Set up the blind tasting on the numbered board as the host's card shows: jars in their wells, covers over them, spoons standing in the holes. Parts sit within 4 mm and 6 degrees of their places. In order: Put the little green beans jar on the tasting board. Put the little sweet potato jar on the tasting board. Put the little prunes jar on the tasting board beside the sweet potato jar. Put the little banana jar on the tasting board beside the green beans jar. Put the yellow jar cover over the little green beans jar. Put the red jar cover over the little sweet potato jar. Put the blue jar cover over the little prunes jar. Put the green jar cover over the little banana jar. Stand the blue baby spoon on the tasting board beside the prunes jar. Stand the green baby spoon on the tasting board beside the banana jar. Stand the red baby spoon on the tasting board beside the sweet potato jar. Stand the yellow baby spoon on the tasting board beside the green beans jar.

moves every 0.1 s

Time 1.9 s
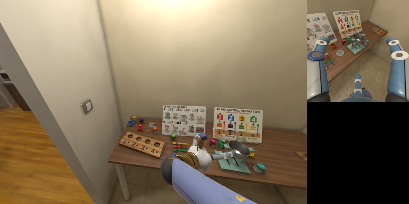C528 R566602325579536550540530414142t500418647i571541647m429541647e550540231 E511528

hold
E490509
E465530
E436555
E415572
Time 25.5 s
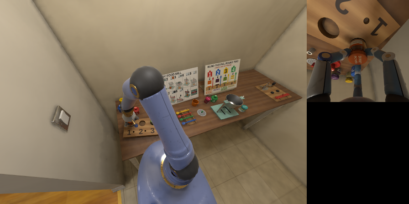C550 R456674351486597519402489484040t500472645i524514645m476514646e498546306 E486550

R500505500
R500505500
R500505500
R501505500
R500504500
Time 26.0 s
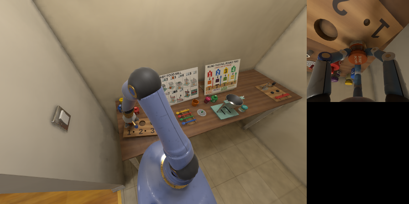C550 R457677351486597519402489484040t500472645i524514645m476514646e496548308 E486550

R500504500
R500504500
R500503500
hold
hold
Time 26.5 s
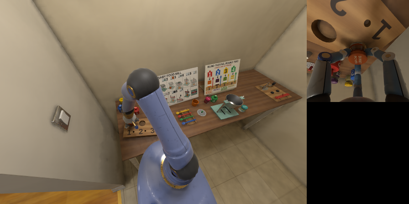C550 R456679351486597519402489484040t500472645i524513645m476514646e495549309 E486550

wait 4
Ri492495497m508495497
hold
Rt500503499i496498499m504498499
Rt500499500i500501500m500501500
Ri501501500m499501500
Rt500498500i501501500m499501500
Rt500498500i502501500m498501500
Rt500497500i503502500m497501500
Rt500497500m497501500
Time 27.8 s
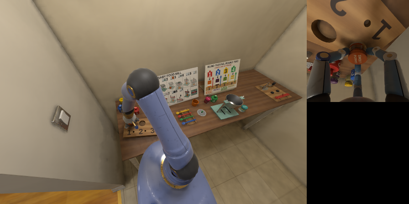C550 R456679351486597519402489484047t500468646i527516646m473515646e495549309 E486550

Rm498501500
Rt500498500i502501500m498501500
Rm498502500
Rt500498501i502501501
Rm499501501
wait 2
R500498500
R500489500t500495500i504502500m496502500
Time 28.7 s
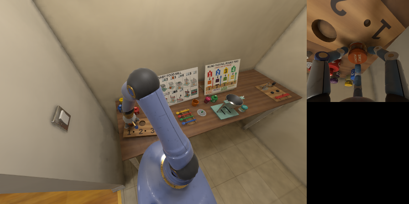C550 R456679351486597519402489484055t500465647i531518647m469518647e495549309 E486550

R500480501
R500477505501502502500
R499480511501505504500t500499500
R498487519501511508500
R498493525502517513500
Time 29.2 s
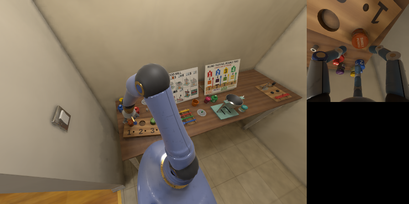C550 R456668357480595523402480496064t500460647i534519647m466520647e502544307 E486550

R498496529501521516500
R498496531500522517500
R497496532498522518500
R497496532497522517500
R497495534494523516500
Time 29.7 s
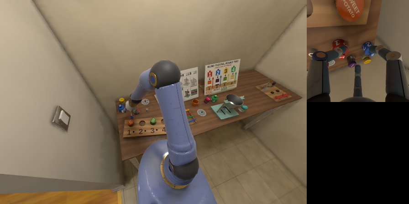C550 R454666375463587532420453536064t500460647i535519647m465520647e511547317 E486550

R496495535492523515500
R496495536490523513500
R496495536488523510500
R496496535486522507500
R496496535485522504500
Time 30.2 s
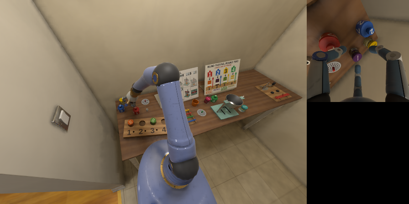C550 R452664395460587529454454576064t500460647i535519647m465520647e514554326 E486550

R496495535484523501500
R495495533484522499500
R496497531485520498500
R497499527487518497500
R497504520490515496500
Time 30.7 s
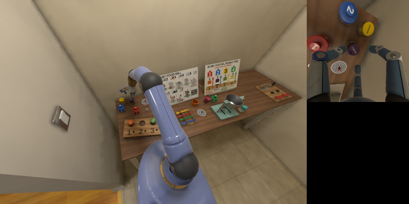C550 R450662411472595515487480597064t500460647i535520647m465520647e500568333 E486550

R497509513493512496500
R499513507496508498500
R500515502498504499500
R500509500
R500502500
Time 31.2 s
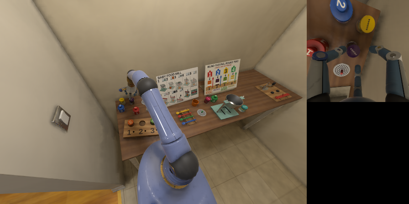C550 R450668413476596512497487599064t500460647i535520647m465520647e496578337 E486550

hold
hold
R501509500
R502518499
R502523499
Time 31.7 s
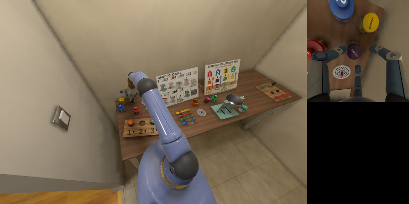C550 R450673413476596512497487599064t500460647i535520647m465520647e495579337 E486550

R501523499t500503500i497499500m503499500
R500519499i496498499m504498499
R500513500t500506499i492496498m508495498
R500507499t500501500i498499500m502499500
Rt500505499i495497499m505497499
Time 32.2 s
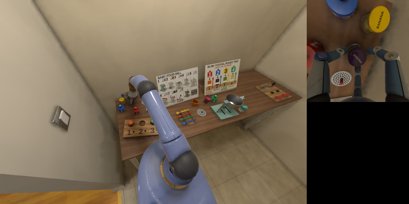C550 R451681413476596512497487599053t500464646i529517646m471517646e495584339 E486550

R500499500t500499500i502501501m498501501
hold
Rm497502501
hold
Rt500505500i495497500m505497500
Rt500511500i490494500m510494500
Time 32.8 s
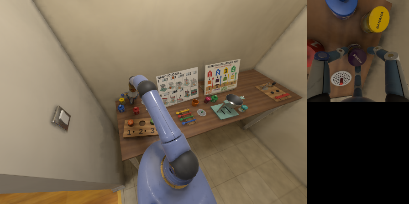C550 R451681413476596512497487599050t500467646i528516647m472516647e495584339 E486550

Rt500511500m510494500
Rt500501500i498499499m502499499
Rt500502498i495497497m504498497
Rt500505497i491495495m509495495
Rt500507497
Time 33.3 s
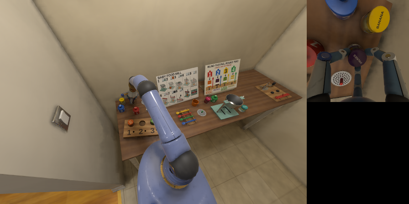C550 R451681413476596512497487599040t500471646i523514646m476513646e495584339 E486550

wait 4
Ri493495497
hold
hold
R500487500
R501476498
R506472488500499500500
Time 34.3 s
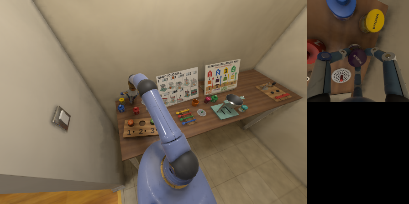C550 R451676413476596512497486599040t500471645i523513645m476513646e495581338 E486550

R511471478500497500500
R515470469500495500500
R518471462499494500500
R520476457499494500500
R522484455499494499500
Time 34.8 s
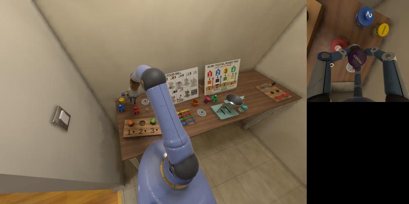C550 R459662395474596511489486598040t500471645i523513645m476513646e503558326 E486550

R523491453499494499500
R523497452499494500500
R524501452499494500500
R523504452498494499500
R522506454498494499500
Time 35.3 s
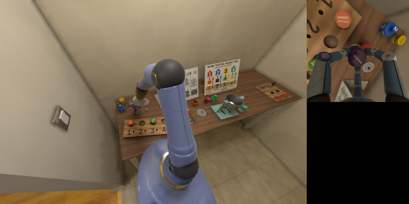C550 R471660369474596508478486596040t500471645i523513645m476513646e514543312 E486550

R520507458499494500500
R516510467499495500500
R511514478499497499500
R505517489499498499500
R502516497499499500500
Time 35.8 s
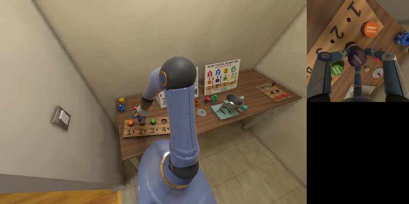C550 R479667354474596506470486594039t500471645i523513645m476513646e518541309 E486550

R501509500i493494497
R500503500
hold
R500499500
hold
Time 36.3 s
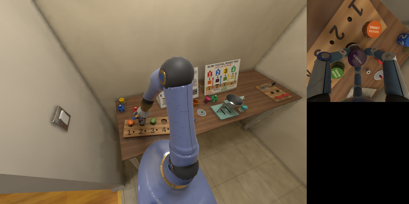C550 R479670354474596505470487595039t500471645i524513645m477513646e518542311 E486550

R501501499501500500500
R501504499503500499500
R501505499503500499500
R501505499503500499500i493495498m507495498
R502505499503500499500
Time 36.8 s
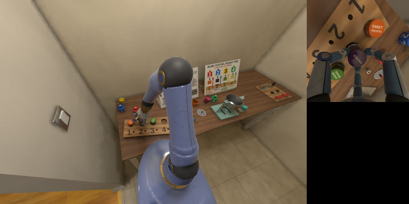C550 R479673353475596510470483594040t500471646i524513646m477513646e518542312 E486550

R502505499502500499500
R501505500
R500505500
R500504500
R500504500
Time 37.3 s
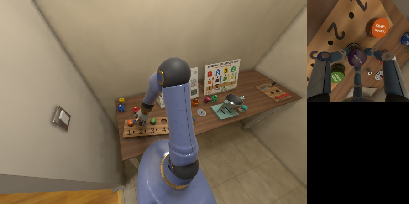C550 R480675353476596511470482594040t500471646i524513646m477513646e517544314 E486550

R500505500
R500498500
hold
hold
hold
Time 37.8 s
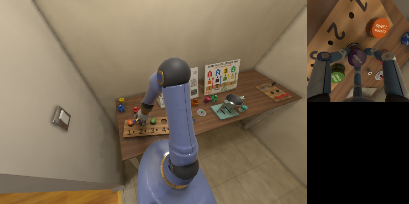C550 R479675353476596511470482594040t500471646i524513646m476513646e517544314 E486550

hold
hold
R500496500
R500492500
R500492500
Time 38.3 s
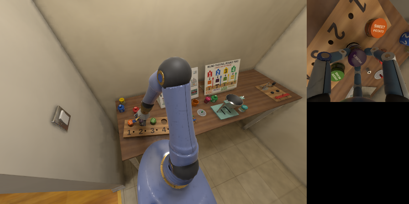C550 R479673353476596511470482594040t500471646i524513646m476513646e517543313 E486550

R501494500
R501496500
R500498500
hold
hold
hold
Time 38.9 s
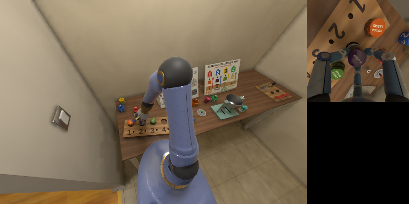C550 R480672353476596511470482594040t500471646i524513646m476513646e517542311 E486550

R500501499501500500500
R500503499502500501500
R500504499502500501500
R500505499
R500505500
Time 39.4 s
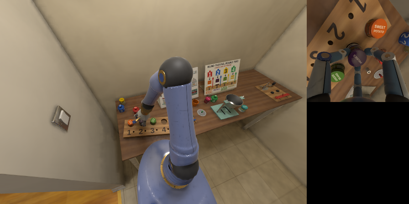C550 R479675353475596513470479593040t500471646i524513646m476513646e518543313 E486550

R500505500
R501505500
R500505500
R500505500
R500505500
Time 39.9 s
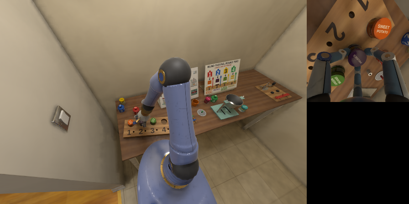C550 R479678353475596513470479593040t500471646i524513646m476513646e518545316 E486550

R500505500
R500504500
R500502500
hold
R501500500
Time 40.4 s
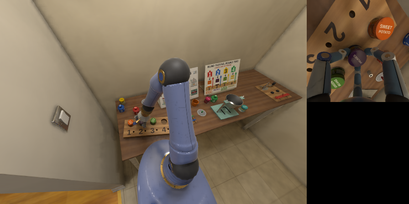C550 R479679353475596513470479593039t500471645i524513646m476513646e518546318 E486550

hold
R500500500t500505499i494496498m506496498
Rt500502499i498498499m502499499
Rt500499500i501500500m499500500
Rt500499500m499501500
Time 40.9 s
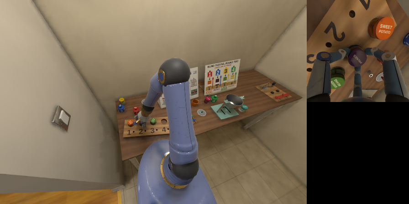C550 R479679353475596513470479593042t500470645i525513646m475513646e518546318 E486550

Rt500498500i502501500m499501500
Rt500497500i502501500m498501500
Rt500496500i503502500m497502500
Rt500498500m497502500
Rt500501500m497501499
R500500500t500501500i502501500m498501500
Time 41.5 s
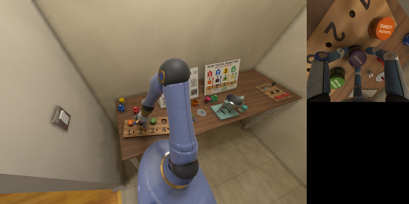C550 R479679353475596513470479593050t500467646i528515646m471516646e518546318 E486550

Rt500499500i502502500m498502500
Rt500498501
Rt500498501
Ri501501500
hold
R500498500t500497500i502501500m498501500
R500489500t500495500i504502500m496502500
R499478501i504502500m496502500
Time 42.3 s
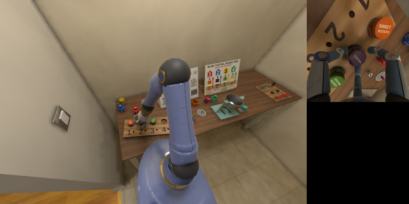C550 R479677353475596513470479593058t500462647i532518646m468518646e518545316 E486550

R489468505498504500500
R478463511496509500500
R469466519496513500500
R464474527497515500500
R462486534499515500500
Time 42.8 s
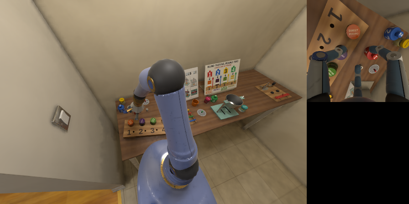C550 R467660361476596512488484598064t500460647i535520646m466520646e509541305 E486550

R461494538500515501500
R463502540500515502500
R465507542501515502500
R466510543502513502500
R468511543502512501500
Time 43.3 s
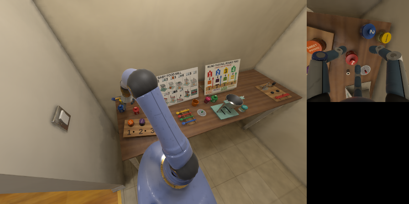C550 R447661383479596518515485598064t500460647i535520646m466520646e493554314 E486550

R469513544501512501500
R470513545501511502500
R473512543501509502500
R476511539501508501500
R482509530500506501500
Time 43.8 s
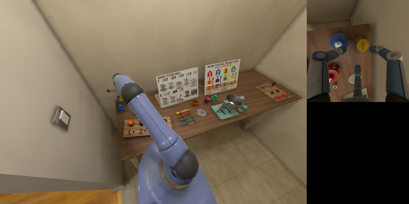C550 R431666406482596521534486593064t500460647i535520646m466520646e480579326 E486550

R488507521500504501500
R495504512501502501500
hold
hold
hold
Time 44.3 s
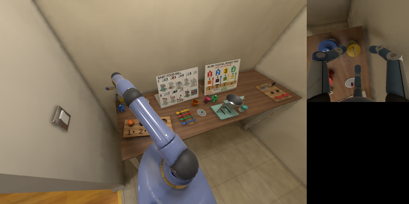C550 R427668412482596522537486592064t500460647i535520646m466520646e479589331 E486550

hold
R500508499
R499517499
R499523499
R500524499t500503500i498499500m502499500
